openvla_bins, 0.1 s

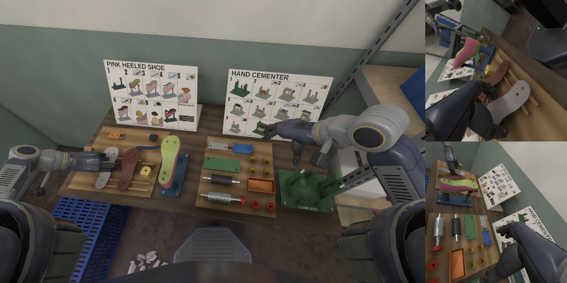R 204 25 515, 0 55 84, -64 -64 42, 96, tips 15 -12 123, 21 106 124, 4 106 125, -13 107 122, -28 104 102. L -448 102 714, 7 10 99, -99 -10 8, 64, tips 15 -7 124, 24 -86 126, 6 -87 125, -10 -40 66, -21 -39 59. Base. Head 0 57. Camera 697, 0 -54 -84

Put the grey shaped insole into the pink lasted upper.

128 128 128 128 128 128 255 128 128 128 128 128 128 128 128 128 128 128 128 128 128 128 128 128 128 128 128 128 140 128 123 128 128 132 128 128 133 128 128 128 128 128 128 128 128 128 128 128 128
